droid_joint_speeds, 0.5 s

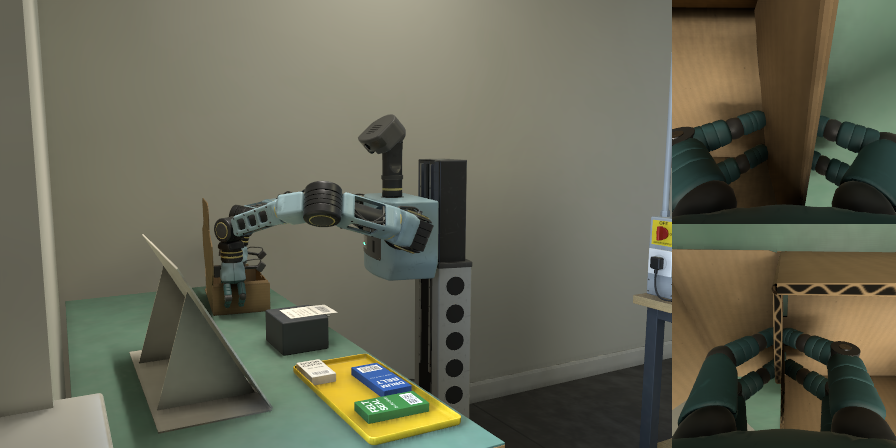R joints 94 35 -92 94 -96 83 145, 534 -118 23, 20 2 -98, -9 100 0, 0, tips 18 -10 128, 19 4 125, -19 5 124, -19 -8 125. L joints 113 21 -122 79 -63 72 142, 535 103 13, 0 -2 -100, -7 100 -2, 25, tips 19 20 107, 19 -22 110, -19 -22 110, -19 19 108. Torso joints 536. Base. Camera 589 1737 456, -20 -97 -13, -98 21 -1

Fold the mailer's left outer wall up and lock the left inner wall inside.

[0.00, 0.00, 0.00, 0.00, 0.00, 0.00, 0.00, 1.00, 0.000, 0.000, 0.000, 0.000, 0.000, 0.000, 0.000, 0.000, 0.000, 0.000, 0.000, 0.000, 0.00, 0.00, -0.01, 0.01, -0.01, -0.01, 0.01, 0.97, 0.000, -0.010, -0.002, 0.000, 0.009, -0.007, 0.000, 0.010, -0.007, 0.000, -0.009, -0.001, 0.000, 0.000, 0.000, 0.000]
